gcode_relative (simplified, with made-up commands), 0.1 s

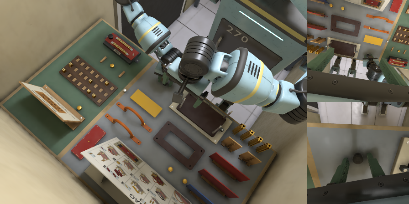R 290 -195 19, 0 1 -100, -26 96 0, 44. L 459 -60 399, 0 0 -100, 0 -100 0, 110. Base. Camera 796 26 1115, -33 -17 -93, -63 77 9

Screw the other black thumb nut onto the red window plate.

G4 P0
